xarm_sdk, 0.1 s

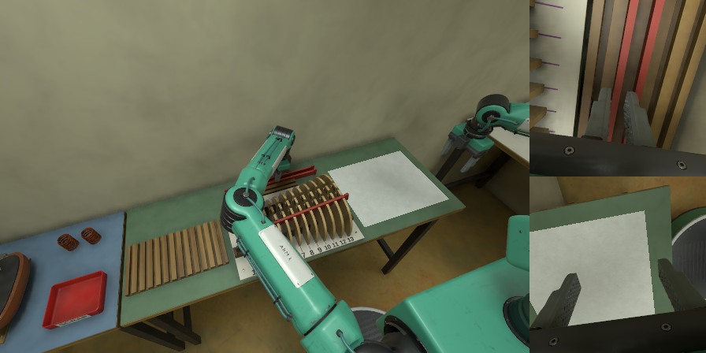R 493 -412 980, 0 0 -100, -100 1 0, 82. L 746 174 856, 0 13 -99, 100 -1 0, 15. Base. Camera 106 392 1646, 63 -17 -76, -31 -95 -5
right.set_servo_cartesian([492.8, -411.8, 980.2, 179.8, 0.0, -90.6])
right.set_gripper_position(634)
left.set_servo_cartesian([745.8, 173.8, 855.6, -179.9, -7.6, 89.4])
left.set_gripper_position(116)
base.move(0.0, 0.0, 0.0)

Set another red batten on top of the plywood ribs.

right.set_servo_cartesian([493.0, -411.6, 980.2, 179.8, 0.0, -90.6])
left.set_servo_cartesian([745.7, 174.5, 840.6, -179.9, -7.6, 89.5])
base.move(0.1, 0.1, 0.0)
